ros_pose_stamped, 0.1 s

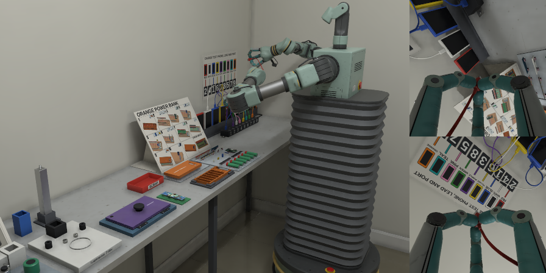R 572 -173 435, 94 0 -35, -3 100 -8, 7, tips 0 -8 132, 13 3 131, -13 3 130. L 549 118 216, 68 -1 -73, -73 1 -68, 7, tips 0 9 131, 11 -5 132, -12 -6 132. Base. Camera -471 1923 679, 52 -80 -29, -84 -54 0
right_pose: {position: {x: 0.5721, y: -0.1729, z: 0.4354}, orientation: {x: -0.036, y: 0.820, z: -0.024, w: 0.570}}
right_gripper: {position: 0.0070}
right_thumb: {thumb_x: 0.0000, thumb_y: -0.0082, thumb_z: 0.1320}
right_index: {index_x: 0.0127, index_y: 0.0034, index_z: 0.1310}
right_middle: {middle_x: -0.0127, middle_y: 0.0034, middle_z: 0.1303}
left_pose: {position: {x: 0.5488, y: 0.1179, z: 0.2162}, orientation: {x: -0.653, y: 0.664, z: -0.260, w: 0.255}}
left_gripper: {position: 0.0072}
left_thumb: {thumb_x: 0.0000, thumb_y: 0.0090, thumb_z: 0.1308}
left_index: {index_x: 0.0112, index_y: -0.0054, index_z: 0.1323}
left_middle: {middle_x: -0.0120, middle_y: -0.0059, middle_z: 0.1323}
base: {forward: 0.0000, left: 0.0000, turn_left: 0.000}

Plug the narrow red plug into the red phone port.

right_pose: {position: {x: 0.5736, y: -0.1694, z: 0.3710}, orientation: {x: 0.117, y: 0.858, z: 0.065, w: 0.496}}
right_gripper: {position: 0.0000}
right_thumb: {thumb_x: 0.0000, thumb_y: 0.0015, thumb_z: 0.1258}
right_index: {index_x: -0.0114, index_y: -0.0059, index_z: 0.1084}
right_middle: {middle_x: 0.0111, middle_y: -0.0061, middle_z: 0.1078}
left_pose: {position: {x: 0.5555, y: 0.1239, z: 0.2175}, orientation: {x: -0.661, y: 0.662, z: -0.248, w: 0.251}}
left_gripper: {position: 0.0040}
left_thumb: {thumb_x: 0.0000, thumb_y: -0.0041, thumb_z: 0.1207}
left_index: {index_x: -0.0118, index_y: 0.0066, index_z: 0.1094}
left_middle: {middle_x: 0.0120, middle_y: 0.0052, middle_z: 0.1103}
base: {forward: -0.0001, left: 0.0001, turn_left: 0.000}
